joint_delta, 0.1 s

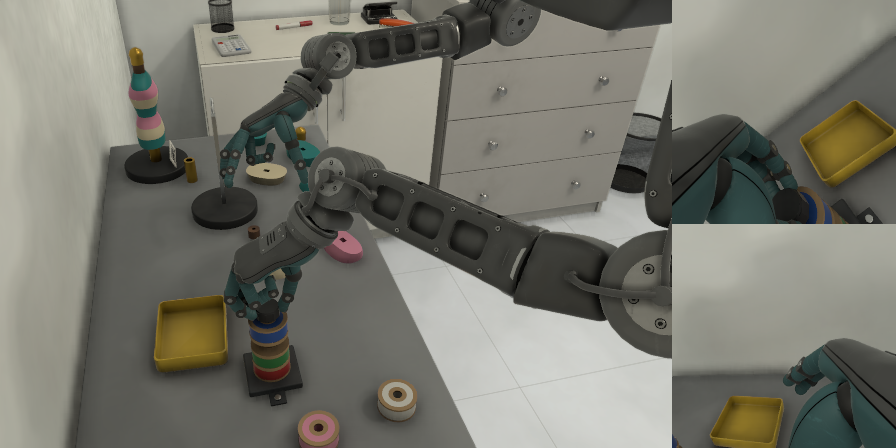R joints -35 13 -2 127 29 -41 28, 364 -158 207, 16 62 -77, 97 -25 0, 96, tips 15 -12 123, 23 106 124, 6 106 125, -10 40 66. L joints 16 29 -63 107 -4 -67 60, 414 45 135, 1 -1 -100, -99 16 -1, 25, tips 14 -27 124, 24 -66 125, 5 -68 125, -10 -42 56. Torso joints 576. Base. Camera 517 650 702, -26 -77 -58, -95 31 0

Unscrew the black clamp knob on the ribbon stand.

R500500500499501501500500t500500500i500500500m500500500r500500500 L451384547450362315695485t505473490i498513496m500513495r500499499 B500500500
